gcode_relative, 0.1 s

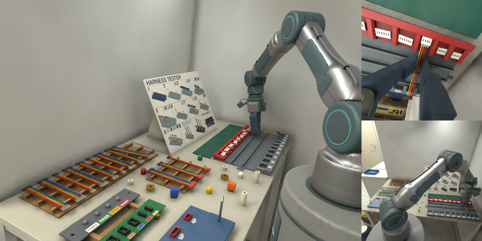R 340 -549 29, -19 0 -98, -6 -100 1, 13. Base. Camera 165 756 466, 38 -87 -31, -90 -42 8

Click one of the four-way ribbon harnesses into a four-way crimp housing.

G91 G1 X0.0 Y0.0 Z0.0 A0.0 B0.0 C0.0 S8.1
